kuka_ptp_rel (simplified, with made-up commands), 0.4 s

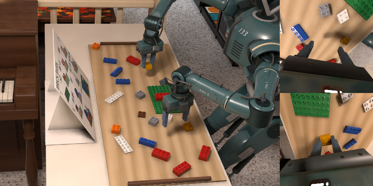R joints 106 18 -111 89 -74 75 -50, 480 -50 92, 1 0 -100, 90 44 1, 30. L joints 91 74 -90 116 91 -90 -21, 389 335 92, -1 -1 -100, -89 -46 1, 80. Torso joints 343. Base. Camera 653 1668 1189, -7 -80 -59, -100 2 9

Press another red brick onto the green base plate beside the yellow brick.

R: PTP_REL {A1 -0.09, A2 -15.15, A3 1.29, A4 -2.01, A5 1.64, A6 -2.49, A7 22.36}
R: GRIP(0.3)
L: PTP_REL {A1 -1.86, A2 10.86, A3 0.70, A4 -9.69, A5 -0.75, A6 0.89, A7 -12.38}
